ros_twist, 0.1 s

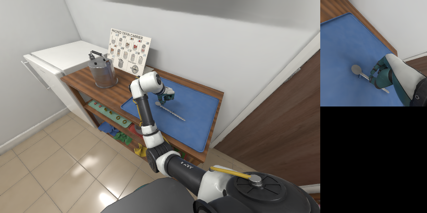R 522 -273 60, -10 -7 -99, 47 -88 2, 0, tips 16 36 122, 17 53 122, 6 43 73, -10 40 65, -21 40 59. Base. Head -25 40. Camera 136 -38 508, 60 -32 -73, -42 -91 6

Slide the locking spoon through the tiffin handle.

twist: {linear: {x: -0.001, y: -0.007, z: -0.091}, angular: {x: 0.00, y: 0.00, z: 0.00}}
gripper: {position: 0.008}
thumb: {thumb_x: 0.000, thumb_y: 0.000, thumb_z: 0.000}
index: {index_x: 0.000, index_y: 0.000, index_z: 0.000}
middle: {middle_x: 0.000, middle_y: 0.000, middle_z: 0.000}
ring: {ring_x: 0.000, ring_y: 0.000, ring_z: 0.000}
little: {little_x: 0.000, little_y: 0.000, little_z: 0.000}
cmd_vel: {linear: {x: 0.000, y: 0.000}, angular: {z: 0.00}}
head: {pan: 0.00, tilt: 0.00}
